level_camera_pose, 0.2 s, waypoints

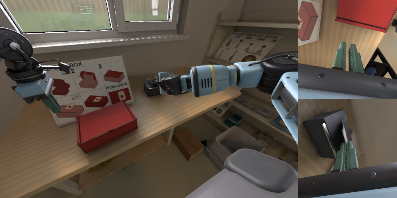R 54 308 548, -24 42 87, -12 -91 40, 0. L -340 256 261, -1 100 -1, 51 0 -86, 7. Base. Head -25 39. Camera 439, 0 63 78, 100 0 0
R514577387476542587488409540000 L415564315499600499551500414007 B500500500 E500500

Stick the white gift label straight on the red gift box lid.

R512569383476542588488409540000 L415564315500600499552500414009 E502500
